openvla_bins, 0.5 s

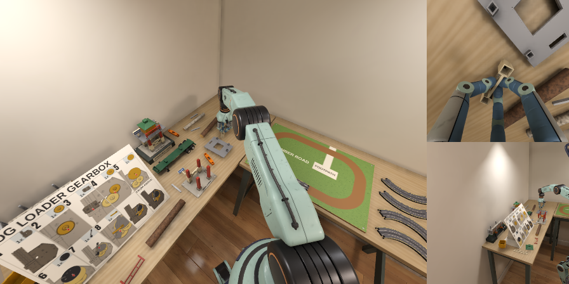R 63 -75 994, 0 67 74, -94 -26 23, 3, tips 0 -12 147, 7 5 147, -7 4 147. Base. Camera 719, 0 -67 -74

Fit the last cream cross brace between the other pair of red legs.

128 121 120 128 128 128 0 128 135 124 120 123 122 136 123 122 128 128 128
